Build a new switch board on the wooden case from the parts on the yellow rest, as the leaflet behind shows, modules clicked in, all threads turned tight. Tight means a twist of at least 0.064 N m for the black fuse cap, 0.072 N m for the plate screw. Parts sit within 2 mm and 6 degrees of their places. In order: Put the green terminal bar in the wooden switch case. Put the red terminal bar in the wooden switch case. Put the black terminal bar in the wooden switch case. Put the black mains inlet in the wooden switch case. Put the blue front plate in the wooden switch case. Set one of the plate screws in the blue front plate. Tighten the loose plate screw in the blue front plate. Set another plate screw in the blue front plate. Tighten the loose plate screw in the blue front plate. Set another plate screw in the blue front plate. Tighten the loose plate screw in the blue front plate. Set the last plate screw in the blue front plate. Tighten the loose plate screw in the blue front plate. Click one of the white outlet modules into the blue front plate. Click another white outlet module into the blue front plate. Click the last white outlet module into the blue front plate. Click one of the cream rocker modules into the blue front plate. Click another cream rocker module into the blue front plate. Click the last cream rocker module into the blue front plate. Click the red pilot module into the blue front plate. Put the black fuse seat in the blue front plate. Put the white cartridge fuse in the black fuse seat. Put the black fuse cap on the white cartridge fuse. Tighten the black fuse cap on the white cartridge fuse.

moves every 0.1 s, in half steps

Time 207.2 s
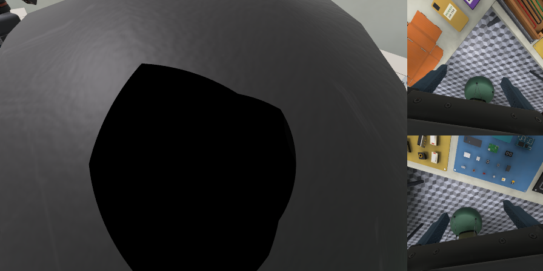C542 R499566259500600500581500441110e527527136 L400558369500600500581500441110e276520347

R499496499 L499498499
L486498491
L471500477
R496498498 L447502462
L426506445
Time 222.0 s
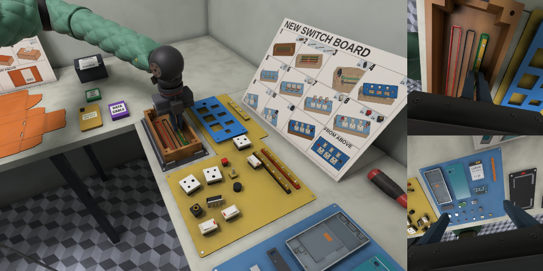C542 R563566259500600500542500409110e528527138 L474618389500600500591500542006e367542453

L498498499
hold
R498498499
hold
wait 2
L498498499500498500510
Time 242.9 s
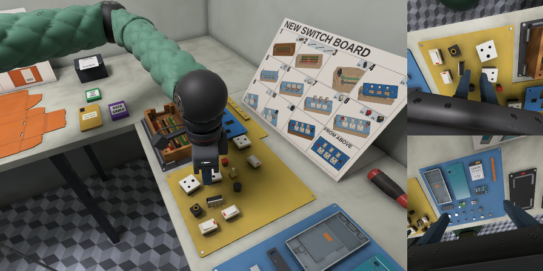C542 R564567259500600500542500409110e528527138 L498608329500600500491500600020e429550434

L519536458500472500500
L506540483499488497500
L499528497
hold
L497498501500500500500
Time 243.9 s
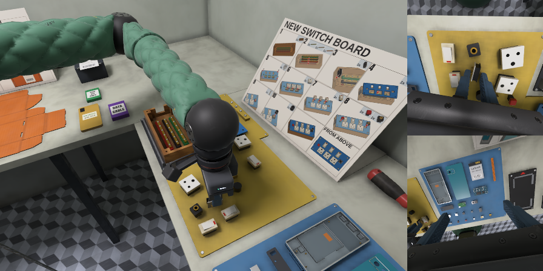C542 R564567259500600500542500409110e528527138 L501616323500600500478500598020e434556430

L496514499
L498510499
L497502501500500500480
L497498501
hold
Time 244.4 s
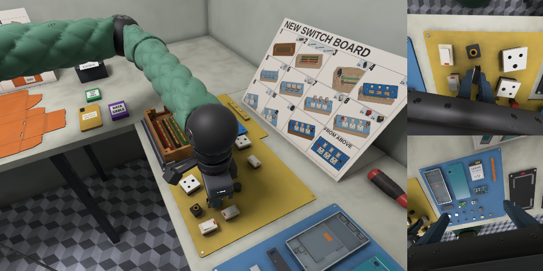C542 R564567259500600500542500409110e528527139 L501618323500600500478500598013e434557430

hold
L497494501
L497476501
L496454505
L488436523500498500500e486462516
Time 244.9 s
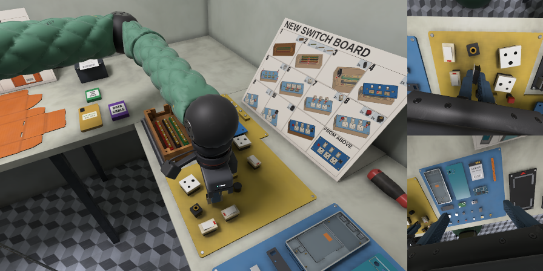C542 R564567259500600500542500409110e528527139 L500612324500600500478500598012e434555430

L475428547
L459444575500496500500
L447468598500492500500
L442486611500492500500
L443494616500492500500
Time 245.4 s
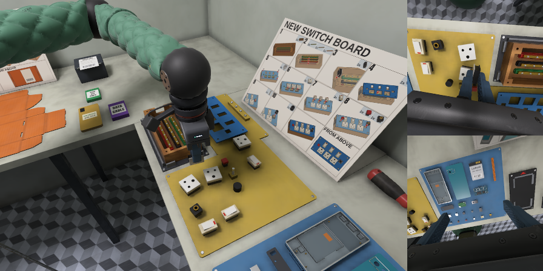C542 R563566259500600500542500409110e528527139 L489602347500600500473500596012e412547443

L441498615500492500500e372486545
L442498613500492500500e376480535
L441496615502492501500
L441498615502492501500
L441498617500492500500
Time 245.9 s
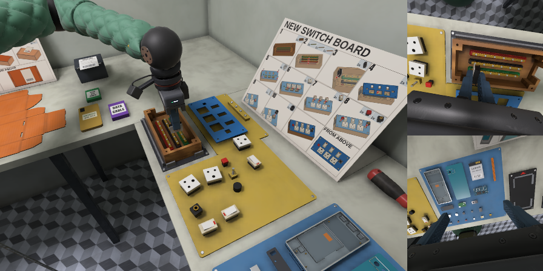C542 R563566259500600500542500409110e528527138 L474603376500600500466500594012e377543452

L442498613500492500500
L441498615500492500500
L443498609502492501500e392482499
L448500603502492501500e406482495
L454502590502494501500e424488493
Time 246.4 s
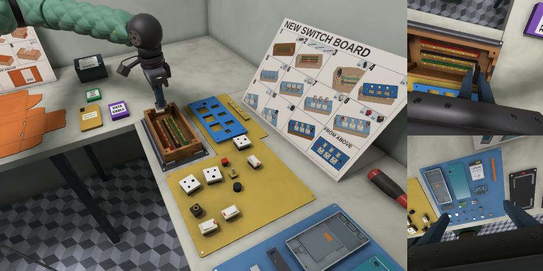C542 R563566259500600500542500409110e528527138 L461603403500600500460500592012e345538453

L468514561500496500500
L483522532500498500500
L494518513
hold
hold
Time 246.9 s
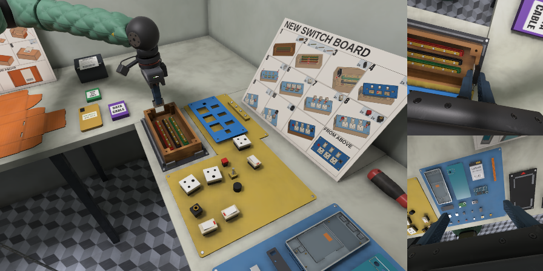C542 R563567259500600500542500409110e529527139 L457607412500600500458500591012e337538451

hold
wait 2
L499496497
L499496496
hold
hold
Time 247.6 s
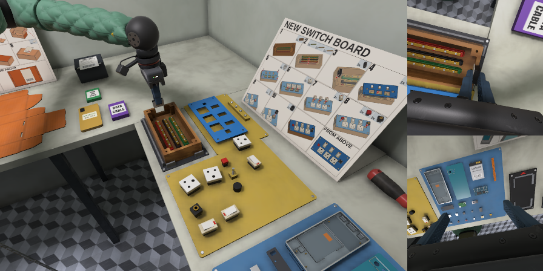C542 R563566259500600500542500409110e528527139 L457606412500600500458500591012e337538451

hold
L498498499
L498500499
L498504499
L498506499
L499508497
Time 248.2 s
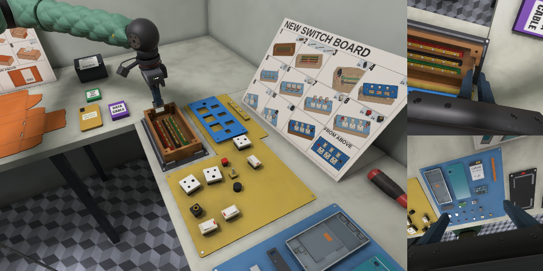C542 R563566259500600500542500409110e528527139 L457608412500600500458500591012e337538451

L499508497
L499508497
L499508497
L499508497
L498508499
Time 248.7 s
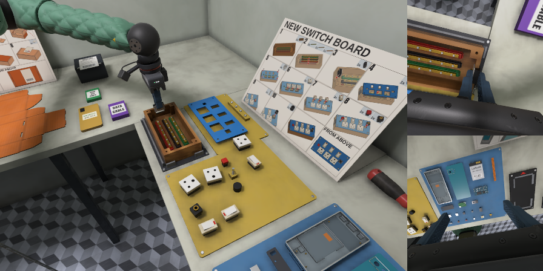C542 R563566259500600500542500409110e528527139 L457611412500600500458500591012e337539451

L498508499
L499508497
L499508497
L499506497
L499504497
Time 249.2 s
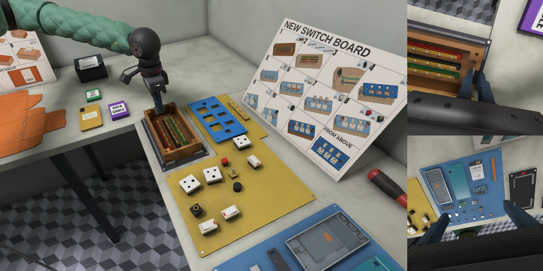C542 R563566259500600500542500409110e528527139 L457614412500600500458500591012e338540451

hold
hold
L499496497
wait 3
L499498497500500500510
L499498497500500500507
hold
hold
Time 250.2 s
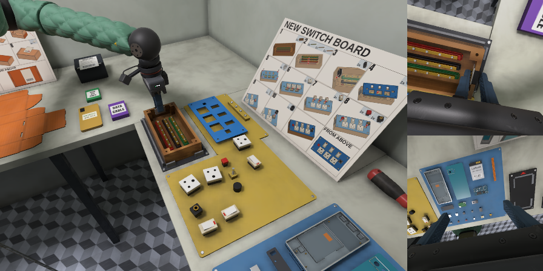C542 R563566259500600500542500409110e528527139 L457614412500600500458500591019e338540451

L501490498
L503472499
L521460495
L557460488
L592472479500500500540
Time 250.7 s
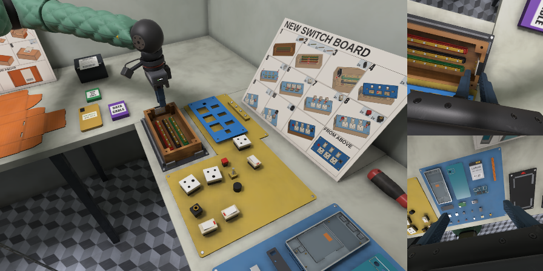C542 R563566259500600500542500409110e528527139 L460608411500600500458500591019e343540452

L614484476500500500540
L619494473500500500540e639518501
L622500472502500501534e643512497
L608510476
L588526480
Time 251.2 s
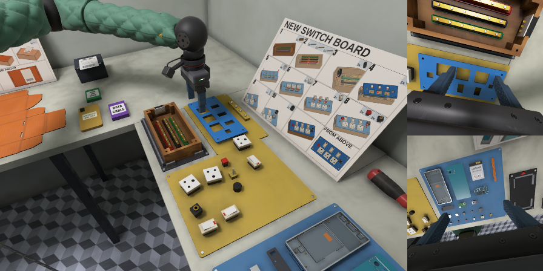C542 R564567259500600500542500409110e528528139 L489607405499600500458500591077e375543453

L560540487
L530546493
L507540498
L497520501
L498504499
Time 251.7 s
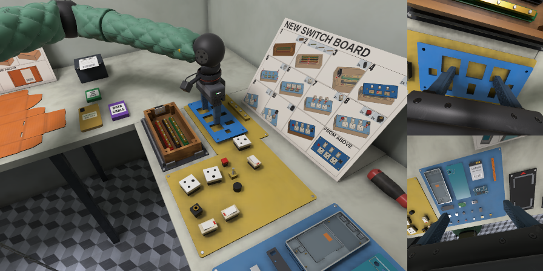C542 R563567259500600500542500409110e528528138 L500617403499600500458499591077e384548451

hold
hold
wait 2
L496498501
L495498502
hold
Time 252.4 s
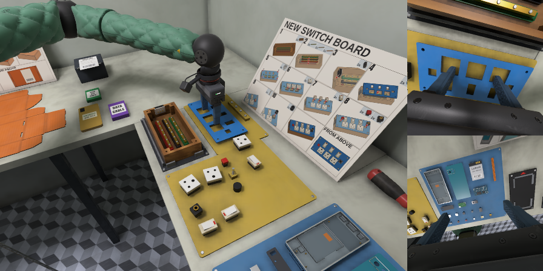C542 R563566259500600500542500409110e528528138 L500617403500600500458500591077e384548451

hold
hold
L499500497
L499504497
L498512499
L498516499
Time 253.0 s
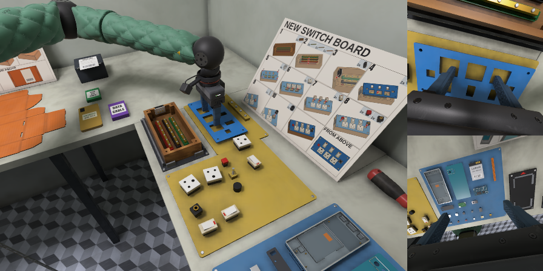C542 R563566259500600500542500409110e528528138 L500619403500600500458500591077e384549451

L496510499
L498502499500500500460
L498498499501500498460
L498496499501500498460
L498496499500500500490
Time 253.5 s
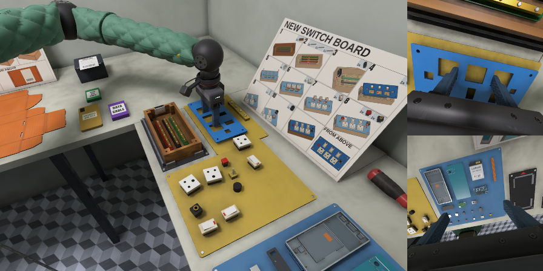C542 R563566259500600500542500409110e528528138 L500620403500600500458500591066e383549451

L498494499500500500490
L498478499500500500490
L494458498
L481440489
L460432480
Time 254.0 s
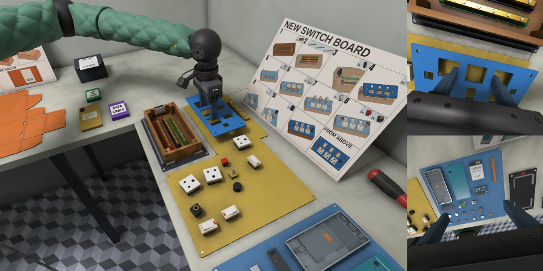C542 R563567259500600500542500409110e528528138 L497612402500600500458500591066e382547451

L432444464e464480507
L410462454e449484508
L396482447e440490507
L398496448e441500505
L405502450e448498503
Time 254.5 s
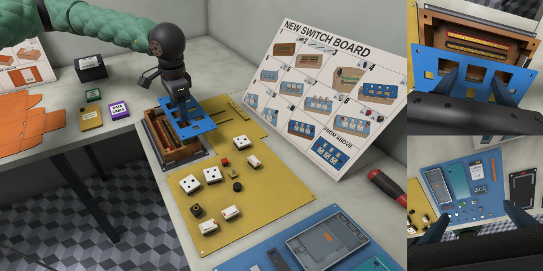C542 R563566259500600500542500409110e528527138 L474605390500600501458500591066e366543453

L420506457
L445514470
L471520486
L489516494
hold
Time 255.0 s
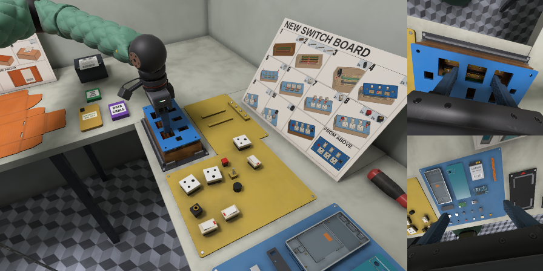C542 R563566259500600500542500409110e528527139 L464609385500600500458500591066e359543453

hold
hold
hold
L498498499
hold
hold
L499498497
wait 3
L498498499
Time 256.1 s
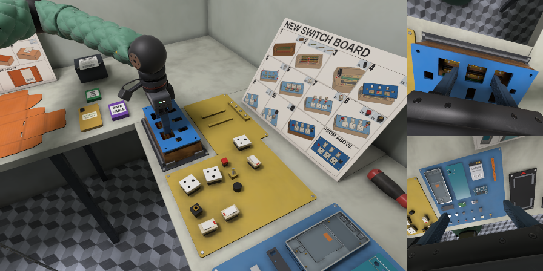C542 R563566259500600500542500409110e528527139 L464610385500600500458500591066e359544453

L498500499
L498504499
L498506499
L498506499
L498504499
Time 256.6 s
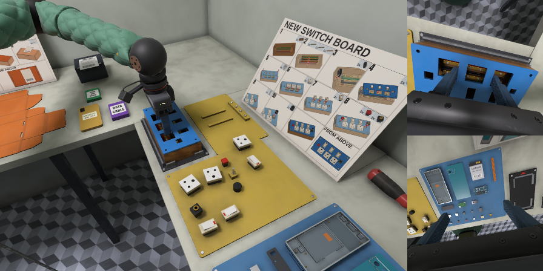C542 R563566259500600500542500409110e528527139 L464612385500600500458499591066e359544453

L498504499
hold
L498496499
hold
hold
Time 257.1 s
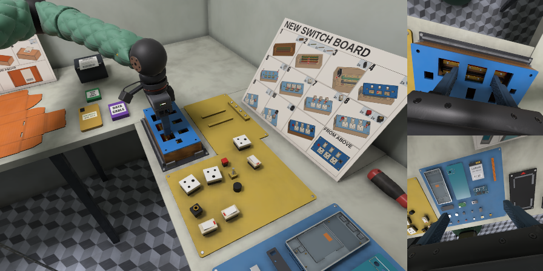C542 R563567259500600500542500409110e528527139 L464612385500600500458500591066e359544453

hold
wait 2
L498498499500500500510
L498498499500500500507
hold
hold
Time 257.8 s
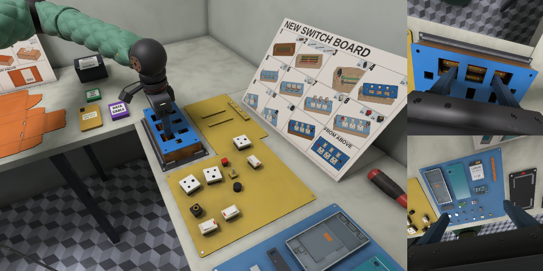C542 R563566259500600500542500409110e528527139 L464612385500600500458500591073e359544453

L501494498
L504480501500496500500
L510464508500490500500
L534464524500472500500
L560474542500450500460
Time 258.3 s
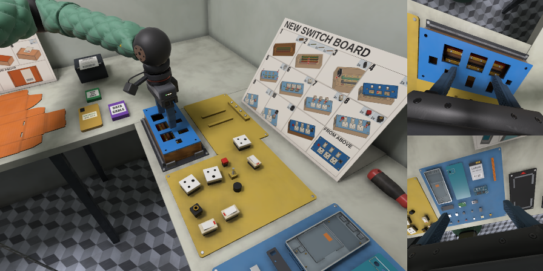C542 R563566259500600500542500409110e528527139 L469606388500600500446500584073e360543453

L585486559500430500460
L599492570500420500460e566504498
L602498573500416500463
L600496573503416499500
L604496574503414499500
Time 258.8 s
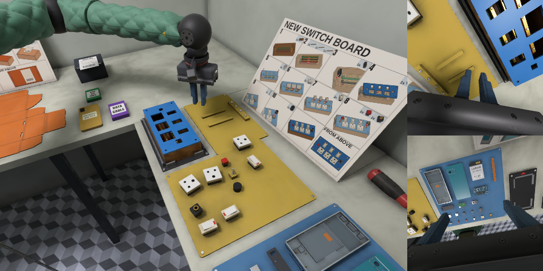C542 R563567259500600500542500409110e528527139 L494605406499600500404499528016e375544452

L602496571503416499500e585510487
L599504570501418498500e584510484
L590512565503426499500e580510483
L571530552503440499500
L551544537503458499500
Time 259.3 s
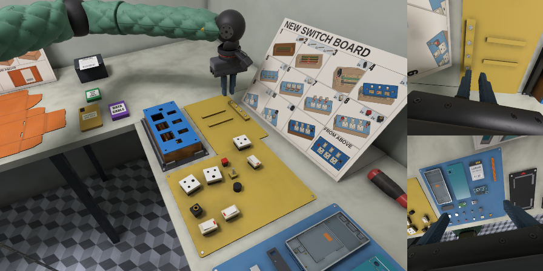C542 R564567259500600500542500409110e528527138 L517610422499600500406499465016e392547449

L527550520501476498500
L510544508501490498500
L499526502
hold
hold
hold
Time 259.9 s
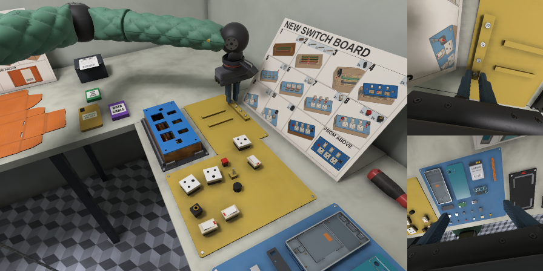C542 R563566259500600500542500409110e528527138 L520618424500600500409500458016e395551448

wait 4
L498498499
L498502499
L498504499
L498506499
hold
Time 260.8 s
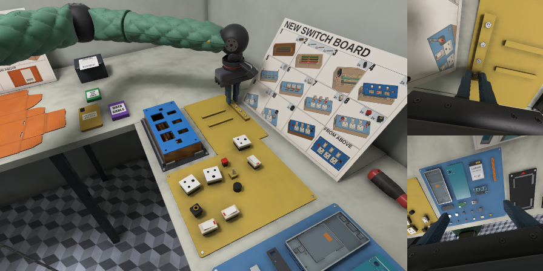C542 R563566259500600500542500409110e528527138 L520619424500600500409500458016e395551448

L498500499500500500484
hold
hold
hold
L496494499
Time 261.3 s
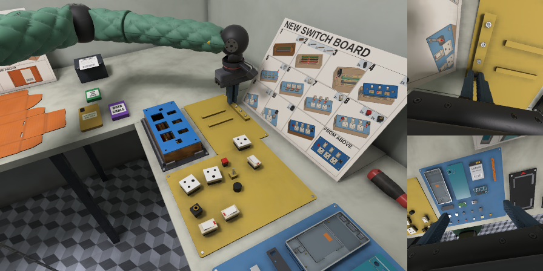C542 R563566259500600500542500409110e528527138 L520619424500600500409500458008e395551448

L496474499
L492450497
L475430493500496500500
L448428486500492500500
L413444476500488500500
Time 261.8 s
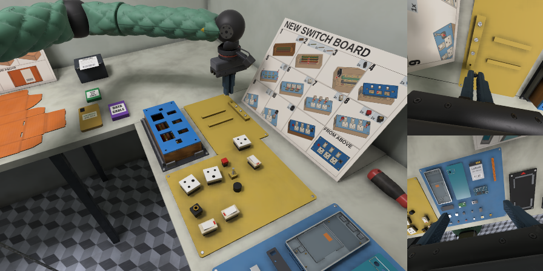C542 R563567259500600500542500409110e528527138 L515607423500600500410500456008e390547450

L386466469500484500500e418484516
L374484467499482502500e404486515
L372494466497482501500e401492510
L370500466497482501500e396494506
L372500466499482502500e398490503
